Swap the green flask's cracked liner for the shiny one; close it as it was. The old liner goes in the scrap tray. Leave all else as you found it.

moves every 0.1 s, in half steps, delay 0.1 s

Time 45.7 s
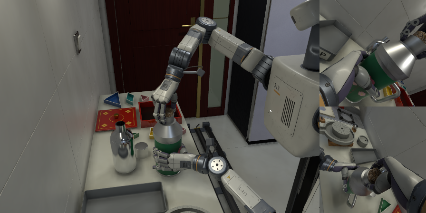C529 R503626457500600500436500423042t515517624i524574626m505574625r490543556l478542551e549569553 L503660456458509591591500542096t502517619i522399623m504399625r486400620l469375583e593673359

Rt502525494i499488497 Lt500504497i500496500m500496500r500496500
Rm500488496 Lt503507496i500486496m500484494r500481494
Lt515516489i500481491m500482492r501482493
Rt502526494m499487496 Lt511511494i500486493m500487493r501486494l500500501
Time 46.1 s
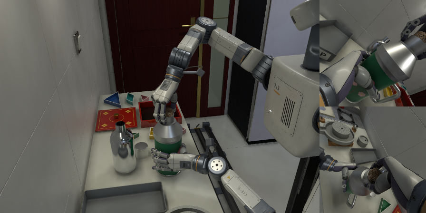C529 R503626457500600500436500423042t515517624i524574625m506574625r490543556l478542551e549569553 L502660456458509590591500542096t506525615i522386620m504385620r486384616l469374582e593673358

Rt502528493i498487497m500486496 Lt507504499i500494496
Ri498486497 Lt504500501i499500500r500499500
hold
Rt503528493 Lt498495501l500500501
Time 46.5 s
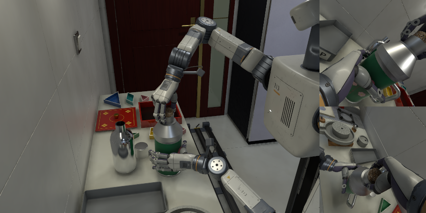C529 R503626457500600500436500423042t515517624i524574625m506574625r490543556l478542551e549569553 L502660456458509590591500542096t517528615i521381616m504380617r487380613l469375583e593673358

Lt498498500l501503504
R500482500 L506500485l502505506
R500456500 L515498468t500499500l502507508
R501434502 L520494453l502506506
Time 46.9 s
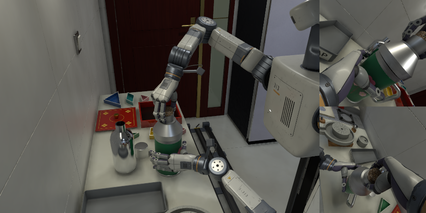C529 R503622457500600500436500423042t515517624i524574625m506574625r490543556l478542551e550568553 L504660453458509590591500542096t515526615i521381616m504380617r487380614l471380590e594673356

R504424505500502500500e517474501 L525492449l501503503e520484447
R508430529500506500500 L523482450495500497500e507472439
R513444557500512500500 L522468453490500495500e493460435
R518466585500518500500 L517448467483500493500t500501500e465448440
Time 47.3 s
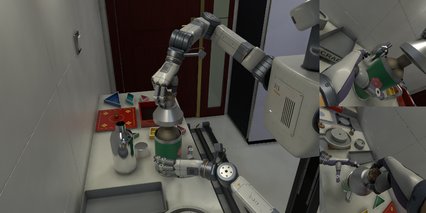C529 R504608463500600500433500426042t515517624i524574625m506574625r490543556l478542551e556565557 L509656442458513590591499542096t515525615i521381616m504380617r487380614l472383593e597667343

R523486600500520500500 L510432484478502490500e434436454
R523496608500520500500 L502420499473502488500e411428473
R521500607500520500500 L497418511470502487500e401426495
R523500606502522499500 L497416516470502487500e396424511
